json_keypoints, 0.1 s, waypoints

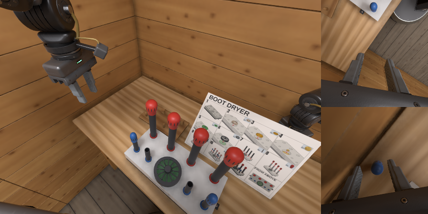R 578 -556 88, 11 -29 -95, -93 -36 0, 48. L 410 270 420, 0 0 -100, -99 16 0, 40. Base. Camera 129 11 693, 68 10 -73, 14 -99 0
{"right": {"points": [565.1, -522.0, 202.7, 609.8, -544.3, 88.4, 546.7, -568.6, 88.5]}, "left": {"points": [410.2, 269.9, 540.1, 380.6, 274.6, 420.2, 439.4, 265.0, 420.1]}, "base": [0.0, 0.0, 0.000]}

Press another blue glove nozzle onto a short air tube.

{"right": {"points": [564.1, -521.8, 197.9, 609.0, -543.7, 83.7, 546.2, -568.7, 83.8]}, "left": {"points": [410.6, 269.3, 539.4, 380.6, 274.0, 419.6, 439.4, 264.5, 419.3]}}
